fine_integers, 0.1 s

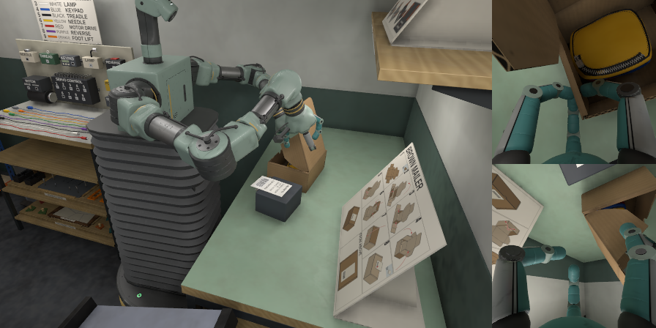R 575 -83 214, 37 38 -85, -35 90 25, 68, tips 0 -22 133, 71 41 146, -19 11 133. L 527 188 60, 55 -22 -80, -22 -97 11, 5, tips 0 18 131, 5 -4 132, -5 -4 132. Base. Camera 571 -1003 645, -19 85 -49, 98 22 1
57496,-8322,21361,-4084,26287,4623,6793,0,-2199,13259,7094,4123,14649,-1903,1076,13290,52736,18843,6042,28132,-2633,8974,454,0,1787,13139,514,-370,13220,-504,-427,13243,0,0,0

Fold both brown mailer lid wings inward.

57488,-8323,21359,-4086,26287,4625,6829,0,-2265,13235,7084,4157,14627,-1894,1074,13297,52701,18856,5998,28116,-2611,8949,1956,0,1332,14132,2164,-1268,14262,-1747,-977,14183,-5,1,1
